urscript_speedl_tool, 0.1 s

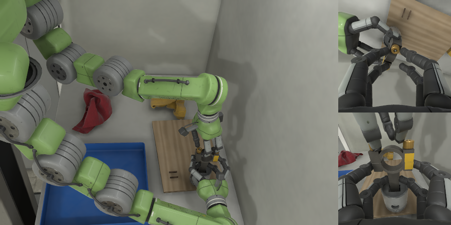R 214 890 670, -9 9 99, 99 5 9, 67, tips 18 -44 146, 18 38 145, -18 15 145, -18 -19 147. L 201 821 681, 14 99 7, -43 0 90, 20, tips 19 18 146, 18 -18 147, -18 -18 147, -18 18 147. Base. Camera 1011, 7 71 70, 99 -10 0

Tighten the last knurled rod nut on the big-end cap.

speedl(in_tool([0.000, 0.000, 0.000, 0.00, 0.00, 0.00]), a=5) # right
rq_move(151) # right
set_thumb([0.000, 0.000, 0.000]) # right
set_index([0.000, 0.000, 0.000]) # right
set_middle([0.000, 0.000, 0.000]) # right
set_ring([0.000, 0.000, 0.000]) # right
speedl(in_tool([0.006, 0.007, -0.002, 0.01, 0.00, 0.08]), a=5) # left
rq_move(216) # left
set_thumb([0.000, 0.000, 0.000]) # left
set_index([0.000, 0.019, 0.000]) # left
set_middle([0.000, 0.016, 0.000]) # left
set_ring([0.000, -0.012, -0.001]) # left
set_base([0.000, 0.000, 0.00])
